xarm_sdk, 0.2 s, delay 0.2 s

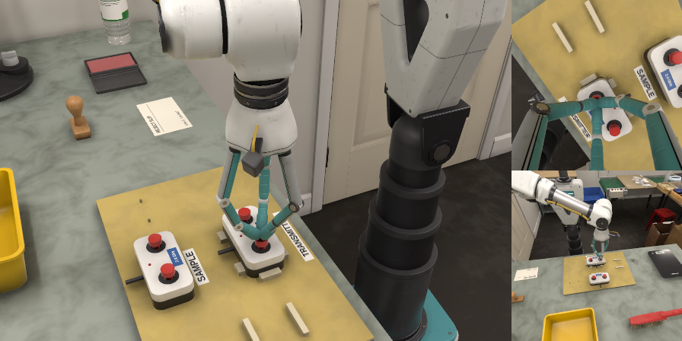R 375 206 73, 0 0 -100, 59 -81 0, 0, tips 0 -4 200, 6 4 200, -5 4 200. Camera 541 722 587, -23 -76 -61, -95 30 -1
arm.set_servo_cartesian([374.7, 205.7, 73.5, 179.8, 0.0, 36.0])
arm.set_gripper_position(0)
arm.move_thumb(0.0, -3.8, 199.9)
arm.move_index(5.5, 3.7, 199.6)
arm.move_middle(-5.2, 3.7, 200.1)

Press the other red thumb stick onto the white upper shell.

arm.set_servo_cartesian([374.5, 205.3, 58.9, 179.8, 0.0, 36.1])
arm.move_thumb(0.0, 7.9, 195.2)
arm.move_index(-8.0, -4.6, 193.5)
arm.move_middle(8.3, -5.1, 193.7)
